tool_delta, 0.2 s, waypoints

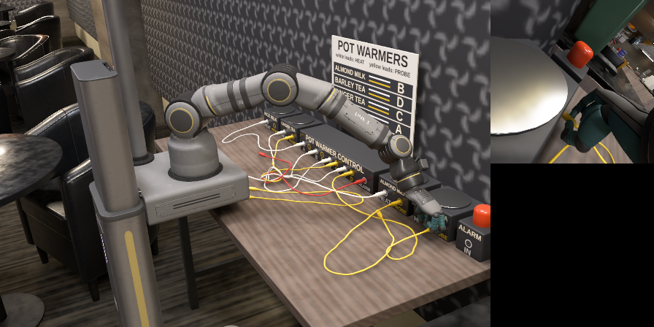R 398 669 1055, 9 99 4, 40 0 -92, 0, tips 15 30 90, 16 46 92, 6 38 53. Base. Camera 1513, -3 40 92, 100 7 0

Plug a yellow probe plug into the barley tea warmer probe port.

R509498501500500500500t503516492i503485489m500500500 B500500500
